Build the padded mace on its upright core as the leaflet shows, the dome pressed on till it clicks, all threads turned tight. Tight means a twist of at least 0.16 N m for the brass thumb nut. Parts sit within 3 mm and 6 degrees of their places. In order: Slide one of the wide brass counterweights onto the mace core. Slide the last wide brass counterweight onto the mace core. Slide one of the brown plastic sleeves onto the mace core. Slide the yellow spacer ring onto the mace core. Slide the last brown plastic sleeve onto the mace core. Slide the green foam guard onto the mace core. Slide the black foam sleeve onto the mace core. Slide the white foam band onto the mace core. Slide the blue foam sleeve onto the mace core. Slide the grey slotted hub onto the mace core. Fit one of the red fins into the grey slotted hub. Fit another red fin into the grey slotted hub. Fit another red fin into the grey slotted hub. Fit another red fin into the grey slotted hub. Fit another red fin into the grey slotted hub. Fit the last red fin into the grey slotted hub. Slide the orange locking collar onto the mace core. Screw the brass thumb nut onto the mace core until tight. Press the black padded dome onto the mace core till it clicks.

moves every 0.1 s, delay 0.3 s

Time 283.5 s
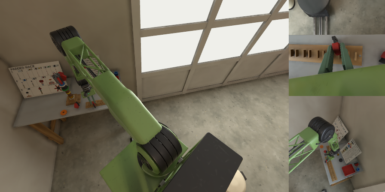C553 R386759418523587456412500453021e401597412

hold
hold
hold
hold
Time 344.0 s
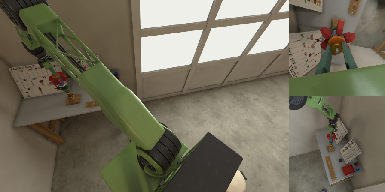C553 R329684438500600500557500418030e399547382

R500500500500539500500
R500500500500539500500
R500500500500539500500
R500500500500539500500
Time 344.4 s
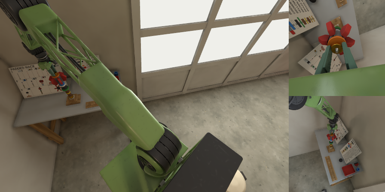C553 R329684438500600500500500400030e399547382

R500500501500539500500
R500500501500539500500
R500500500500539500500
R500500500500539500500
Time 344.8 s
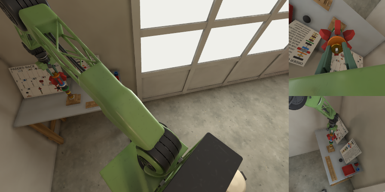C553 R329684438500600500444500417030e399547382

R500500500500539500500
R500500500500539500500
R500500500500539500500
R500500500500539500500
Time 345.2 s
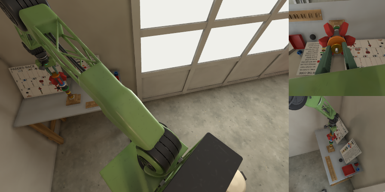C553 R329684438500600500407500464030e399547382

R500500500500540500500
R500500500500540500500
R500500500500539500500
R500500500500539500500
